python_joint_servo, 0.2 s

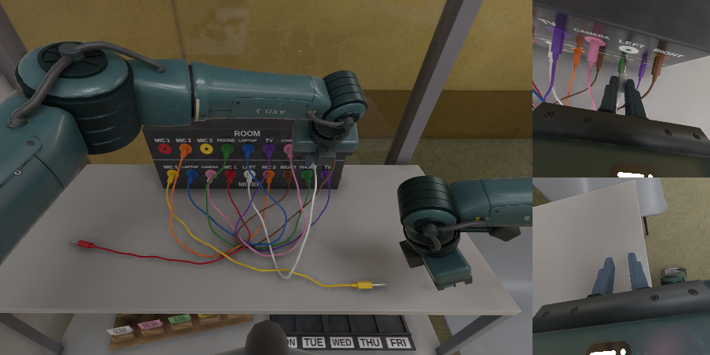R joints 100 54 -120 127 -108 97 -17, 347 -309 850, 1 -49 -87, -100 -3 0, 23. L joints 101 -7 -105 68 -102 73 -101, 557 -103 941, 47 0 -88, 0 -100 0, 13. Torso joints 346. Base. Head 0 41. Camera 113 0 1281, 75 0 -66, 0 -100 0
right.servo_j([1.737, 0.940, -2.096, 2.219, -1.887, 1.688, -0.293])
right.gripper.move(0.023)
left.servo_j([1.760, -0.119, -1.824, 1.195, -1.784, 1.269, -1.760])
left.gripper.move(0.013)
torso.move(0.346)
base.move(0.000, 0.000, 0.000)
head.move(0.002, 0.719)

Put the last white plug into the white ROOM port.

left.servo_j([1.755, -0.127, -1.823, 1.167, -1.781, 1.265, -1.779])
left.gripper.move(0.000)
